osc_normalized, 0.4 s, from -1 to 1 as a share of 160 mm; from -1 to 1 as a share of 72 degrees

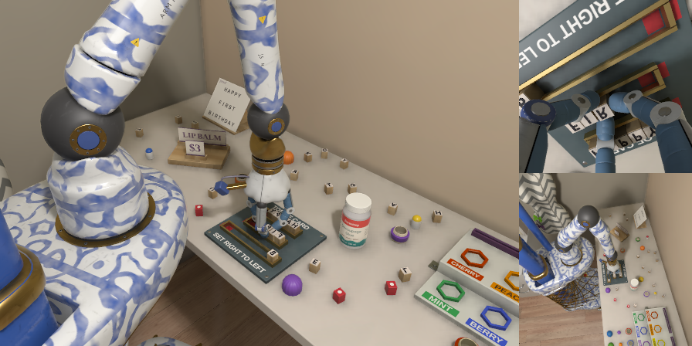R 282 -195 763, 0 0 -100, 99 15 0, 14, tips 0 -15 147, 10 7 146, -15 9 147. Base. Camera -340 -463 1361, 75 34 -56, 42 -91 0

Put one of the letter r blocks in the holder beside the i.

[0.000, 0.000, 0.000, 0.000, 0.000, 0.000, 0.77, 0.000, -0.048, 0.016, 0.016, 0.004, 0.003, -0.036, 0.035, 0.016, 0.000, 0.000, 0.000]
